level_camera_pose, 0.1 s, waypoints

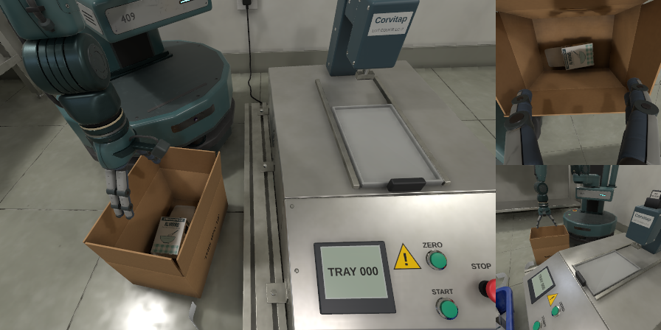R -218 357 288, 0 100 0, -20 0 -98, 106, tips 0 -64 123, 10 63 123, -10 63 124. Camera 614, -4 74 67, 100 5 0
R445589322500600500480500402106t500500500i500500500m500500500

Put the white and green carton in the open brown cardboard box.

R445573322500600500480500402106m500499500
